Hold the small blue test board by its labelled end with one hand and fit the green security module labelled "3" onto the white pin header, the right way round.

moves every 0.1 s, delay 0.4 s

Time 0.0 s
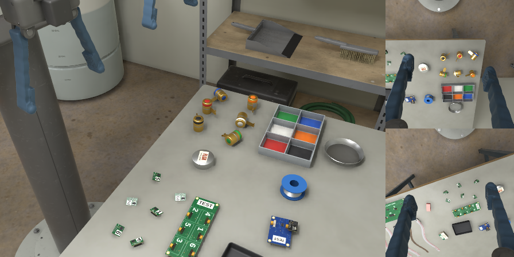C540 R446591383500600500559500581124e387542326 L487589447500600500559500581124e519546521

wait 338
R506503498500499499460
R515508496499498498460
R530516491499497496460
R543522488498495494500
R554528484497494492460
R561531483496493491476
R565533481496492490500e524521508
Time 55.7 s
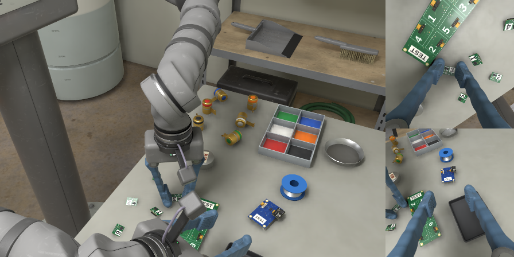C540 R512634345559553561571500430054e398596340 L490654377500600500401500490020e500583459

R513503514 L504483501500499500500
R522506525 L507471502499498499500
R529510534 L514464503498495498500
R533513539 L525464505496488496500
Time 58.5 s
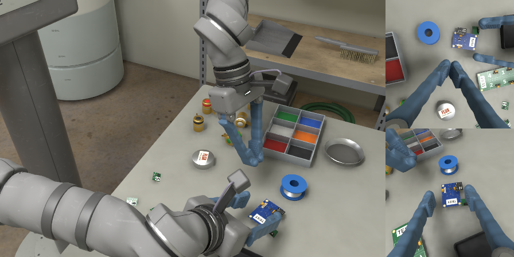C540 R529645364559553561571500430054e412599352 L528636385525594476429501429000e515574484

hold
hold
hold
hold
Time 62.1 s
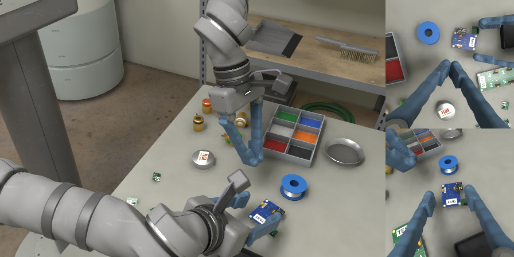C540 R529645364559553561571500430054e412599352 L528636385525594476429501429000e515574484

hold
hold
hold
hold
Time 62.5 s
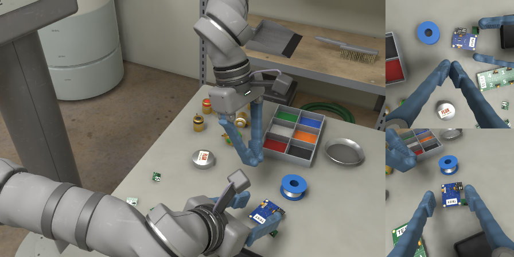C540 R529645364559553561571500430054e412599352 L528636385525594476429501429000e515574484

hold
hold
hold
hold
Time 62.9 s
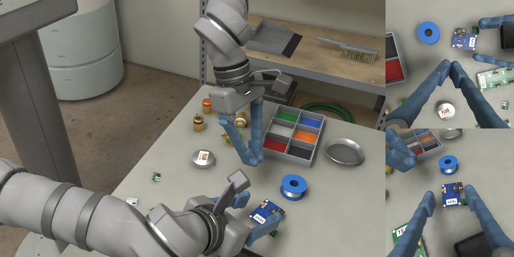C540 R529645364559553561571500430054e412599352 L528636385525594476429501429000e515574484

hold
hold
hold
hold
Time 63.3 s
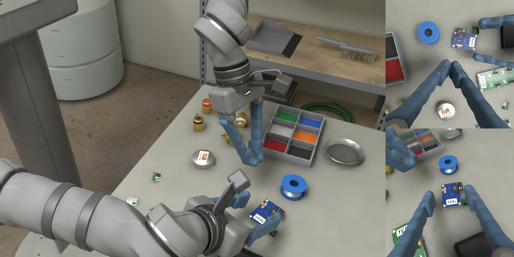C540 R529645364559553561571500430054e412599352 L528636385525594476429501429000e515574484

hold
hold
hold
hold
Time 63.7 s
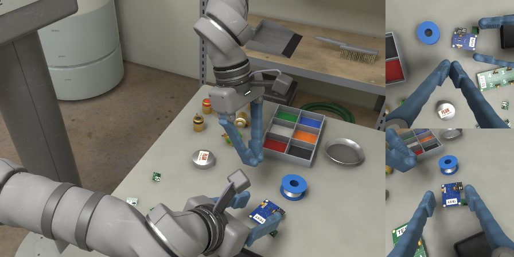C540 R529645364559553561571500430054e412599352 L528636385525594476429501429000e515574484

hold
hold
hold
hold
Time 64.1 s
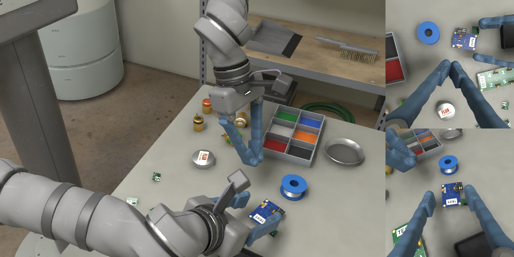C540 R529645364559553561571500430054e412599352 L528636385525594476429501429000e515574484

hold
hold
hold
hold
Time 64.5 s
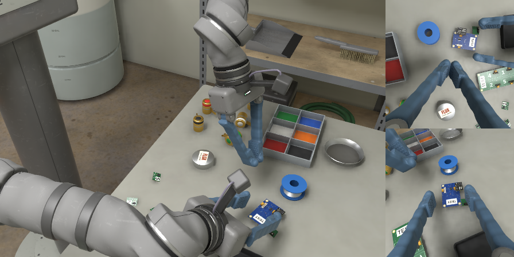C540 R529645364559553561571500430054e412599352 L528636385525594476429501429000e515574484

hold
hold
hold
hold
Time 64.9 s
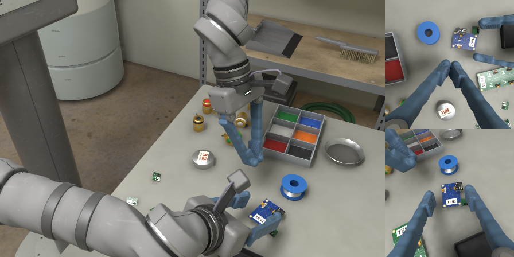C540 R529645364559553561571500430054e412599352 L528636385525594476429501429000e515574484

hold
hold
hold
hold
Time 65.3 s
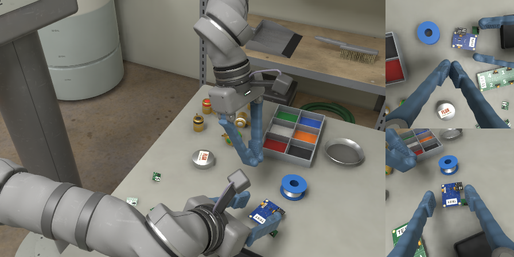C540 R529645364559553561571500430054e412599352 L528636385525594476429501429000e515574484

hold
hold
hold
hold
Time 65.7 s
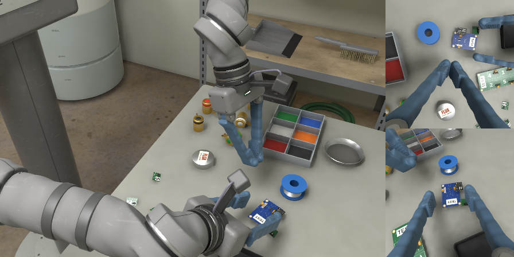C540 R529645364559553561571500430054e412599352 L528636385525594476429501429000e515574484

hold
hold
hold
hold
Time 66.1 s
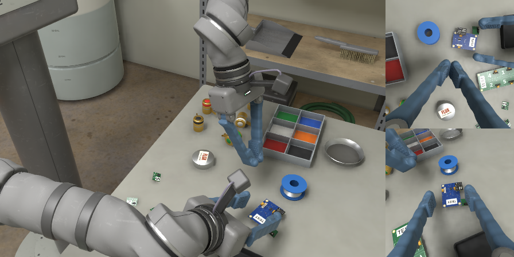C540 R529645364559553561571500430054e412599352 L528636385525594476429501429000e515574484

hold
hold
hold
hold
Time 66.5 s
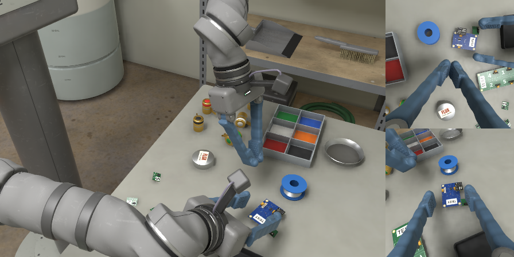C540 R529645364559553561571500430054e412599352 L528636385525594476429501429000e515574484

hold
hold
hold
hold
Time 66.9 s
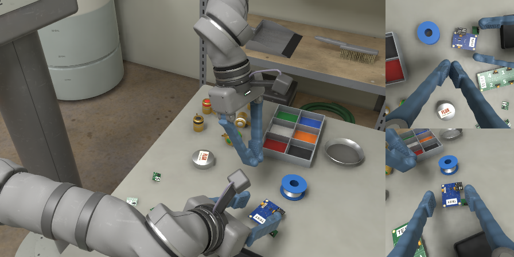C540 R529645364559553561571500430054e412599352 L528636385525594476429501429000e515574484

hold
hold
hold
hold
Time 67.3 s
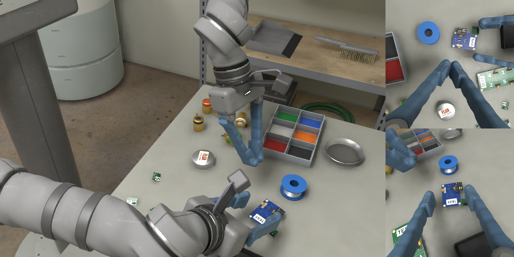C540 R529645364559553561571500430054e412599352 L528636385525594476429501429000e515574484

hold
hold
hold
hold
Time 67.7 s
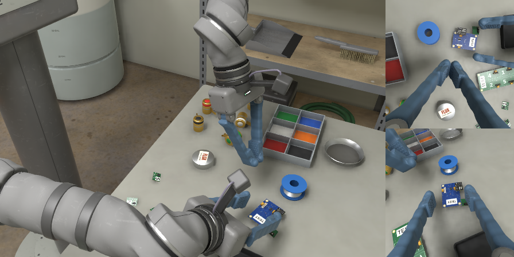C540 R529645364559553561571500430054e412599352 L528636385525594476429501429000e515574484

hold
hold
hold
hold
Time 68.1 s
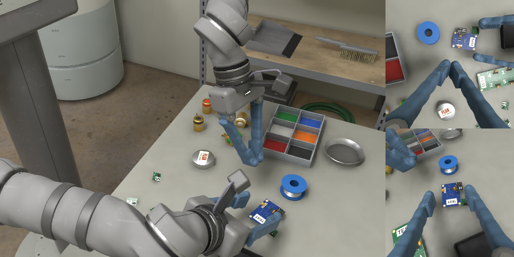C540 R529645364559553561571500430054e412599352 L528636385525594476429501429000e515574484

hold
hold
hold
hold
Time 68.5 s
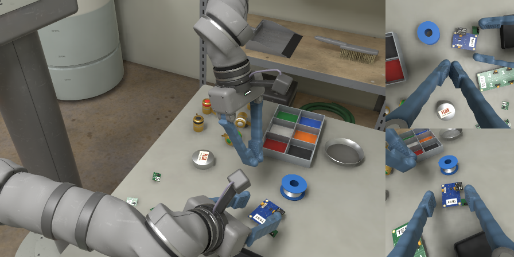C540 R529645364559553561571500430054e412599352 L528636385525594476429501429000e515574484

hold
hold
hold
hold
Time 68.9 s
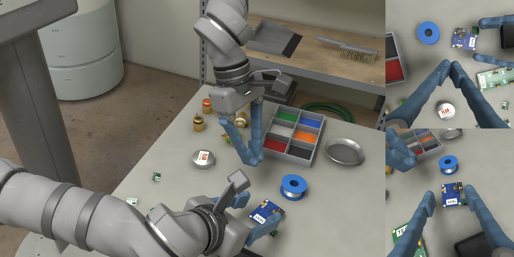C540 R529645364559553561571500430054e412599352 L528636385525594476429501429000e515574484

hold
hold
hold
hold
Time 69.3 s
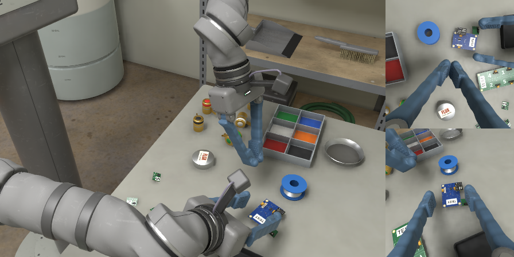C540 R529645364559553561571500430054e412599352 L528636385525594476429501429000e515574484

hold
hold
hold
hold
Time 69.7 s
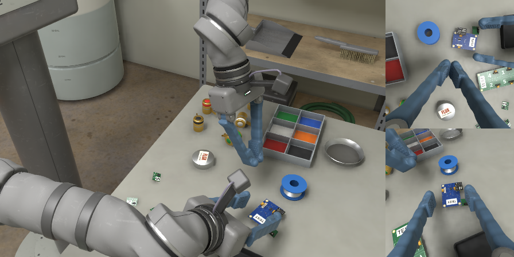C540 R529645364559553561571500430054e412599352 L528636385525594476429501429000e515574484

hold
hold
hold
hold
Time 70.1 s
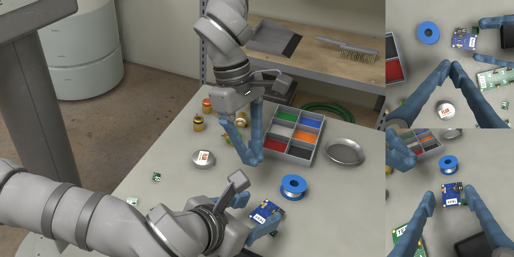C540 R529645364559553561571500430054e412599352 L528636385525594476429501429000e515574484

hold
hold
hold
hold
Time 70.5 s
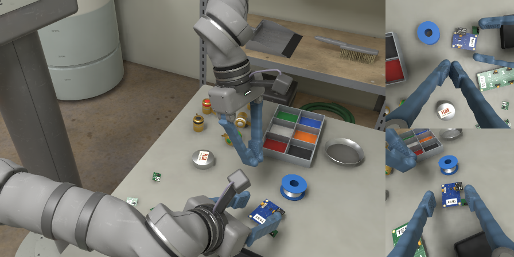C540 R529645364559553561571500430054e412599352 L528636385525594476429501429000e515574484

hold
hold
hold
hold
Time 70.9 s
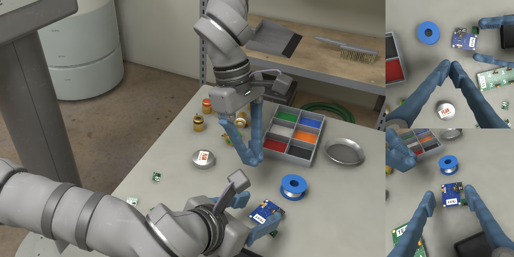C540 R529645364559553561571500430054e412599352 L528636385525594476429501429000e515574484

hold
hold
hold
hold
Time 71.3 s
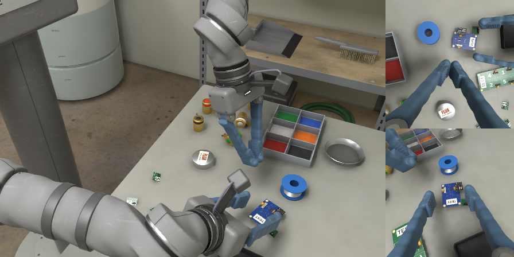C540 R529645364559553561571500430054e412599352 L528636385525594476429501429000e515574484

hold
hold
hold
hold
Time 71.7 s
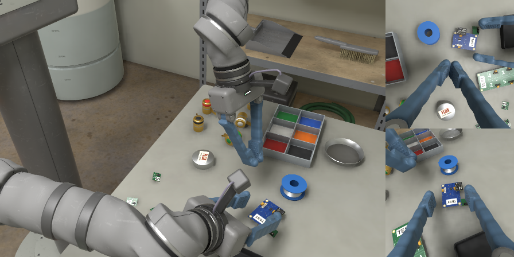C540 R529645364559553561571500430054e412599352 L528636385525594476429501429000e515574484

hold
hold
hold
hold
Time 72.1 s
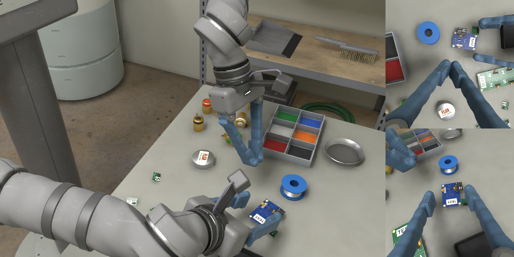C540 R529645364559553561571500430054e412599352 L528636385525594476429501429000e515574484

hold
hold
hold
hold
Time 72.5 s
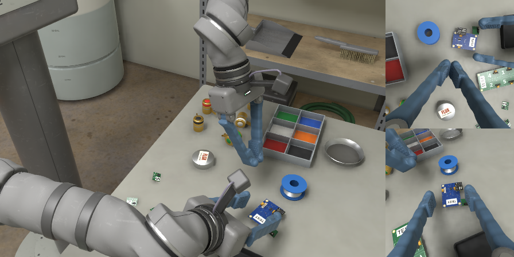C540 R529645364559553561571500430054e412599352 L528636385525594476429501429000e515574484

hold
hold
hold
hold
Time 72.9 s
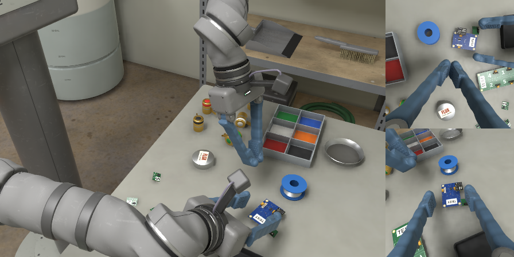C540 R529645364559553561571500430054e412599352 L528636385525594476429501429000e515574484

hold
hold
hold
hold
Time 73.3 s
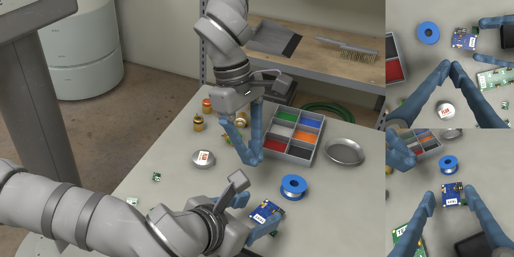C540 R529645364559553561571500430054e412599352 L528636385525594476429501429000e515574484

hold
hold
hold
hold
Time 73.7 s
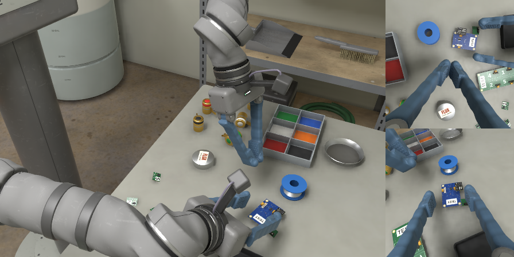C540 R529645364559553561571500430054e412599352 L528636385525594476429501429000e515574484

hold
hold
hold
hold
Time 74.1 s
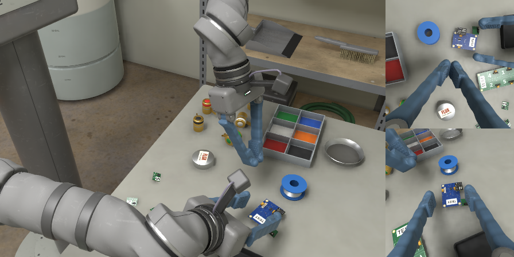C540 R529645364559553561571500430054e412599352 L528636385525594476429501429000e515574484

hold
hold
hold
hold
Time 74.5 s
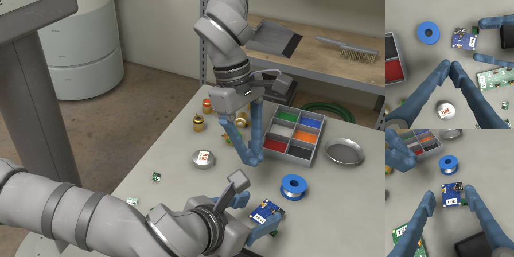C540 R529645364559553561571500430054e412599352 L528636385525594476429501429000e515574484

hold
hold
hold
hold
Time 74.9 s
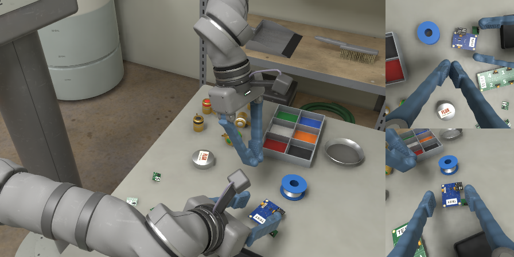C540 R529645364559553561571500430054e412599352 L528636385525594476429501429000e515574484

hold
hold
hold
hold
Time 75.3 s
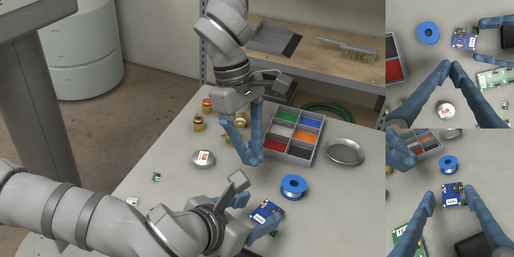C540 R529645364559553561571500430054e412599352 L528636385525594476429501429000e515574484

hold
hold
hold
hold
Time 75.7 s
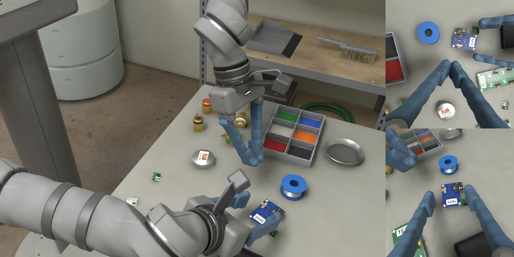C540 R529645364559553561571500430054e412599352 L528636385525594476429501429000e515574484

hold
hold
hold
hold
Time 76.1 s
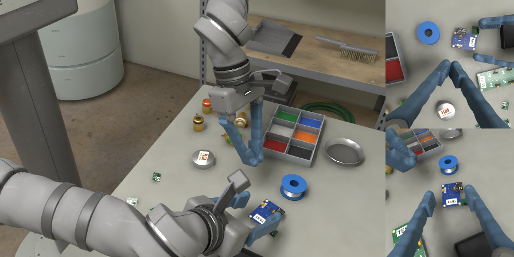C540 R529645364559553561571500430054e412599352 L528636385525594476429501429000e515574484

hold
hold
hold
hold
